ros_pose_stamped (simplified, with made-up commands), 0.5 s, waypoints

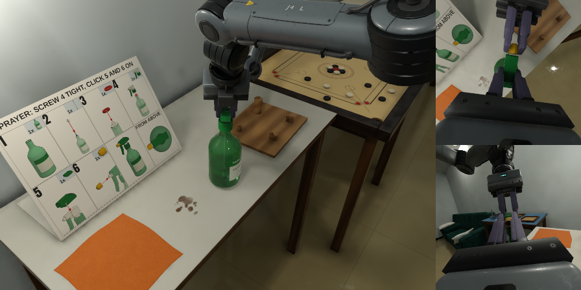R 464 -10 233, 22 94 28, 97 -22 0, 16. L 480 49 232, -9 -37 -92, -97 23 0, 23. Base. Camera 643 749 705, -16 -76 -63, -98 20 0
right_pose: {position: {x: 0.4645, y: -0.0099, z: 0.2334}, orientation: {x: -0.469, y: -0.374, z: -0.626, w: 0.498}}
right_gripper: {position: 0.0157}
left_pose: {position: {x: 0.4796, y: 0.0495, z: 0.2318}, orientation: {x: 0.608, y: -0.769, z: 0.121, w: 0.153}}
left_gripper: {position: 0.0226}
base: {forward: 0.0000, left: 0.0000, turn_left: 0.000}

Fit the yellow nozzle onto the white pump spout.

right_pose: {position: {x: 0.4653, y: -0.0111, z: 0.2333}, orientation: {x: -0.467, y: -0.372, z: -0.628, w: 0.499}}
right_gripper: {position: 0.0447}
left_pose: {position: {x: 0.4796, y: 0.0507, z: 0.2322}, orientation: {x: 0.607, y: -0.770, z: 0.119, w: 0.152}}
left_gripper: {position: 0.0000}
base: {forward: 0.0001, left: 0.0001, turn_left: 0.000}
